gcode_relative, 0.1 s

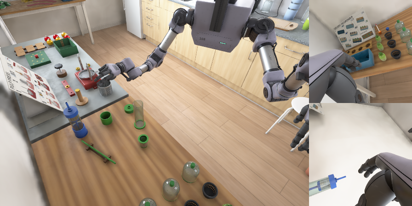R 633 -424 209, 86 -42 -31, 49 48 72, 82, tips 15 -2 125, 25 95 126, 5 95 125, -11 40 67, -27 37 60. L 592 425 296, 0 0 -100, -100 0 0, 96, tips 15 12 123, 26 -105 124, 5 -106 125, -16 -106 122, -40 -102 103. Base. Camera 1115 171 762, -62 -34 -70, -49 87 0

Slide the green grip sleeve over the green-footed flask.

T1 G91 G1 X4.1 Y-0.6 Z-12.2 A9.6 B2.3 C-1.1 S81.8
